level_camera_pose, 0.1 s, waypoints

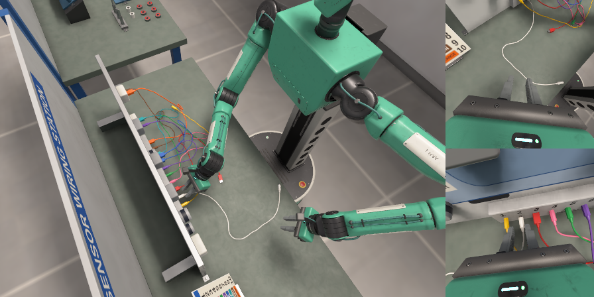R -118 1134 404, -54 78 -32, -50 0 86, 24. L 272 1033 246, -54 81 22, 37 0 93, 27. Base. Camera 1216, 3 88 48, 100 -3 0
R470783351446578468450500586024 L568758311446581522537500593027 B500500500

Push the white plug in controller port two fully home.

R470784352446578469450500587025
